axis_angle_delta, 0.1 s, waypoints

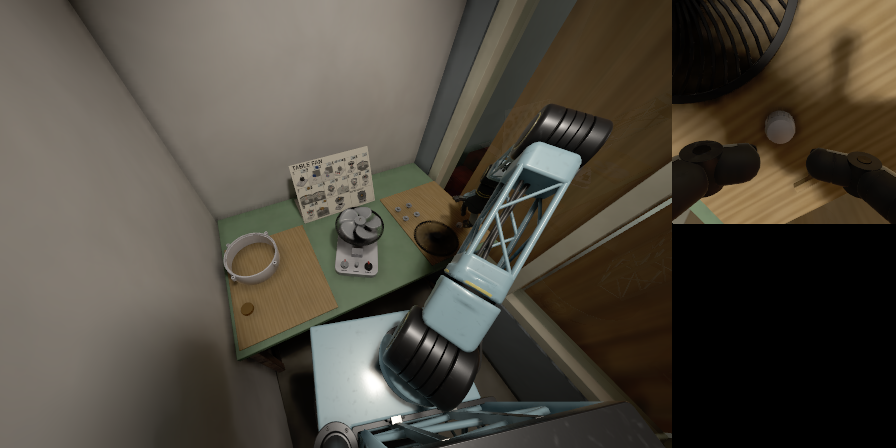R 614 -549 847, 6 -2 -100, 95 -31 6, 31, tips 0 -28 157, 30 125 157, 0 26 160, -30 125 156. Base. Camera 15 191 1700, 61 -10 -78, -16 -99 0

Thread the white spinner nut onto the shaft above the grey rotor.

position: 0.0 0.0 -4.0; gripper: 3.1; thumb: 0.0 0.1 -0.1; index: 0.0 -0.1 0.0; middle: 0.0 0.0 0.0; ring: 0.0 0.0 0.0
base: 0.0 0.0 0.0
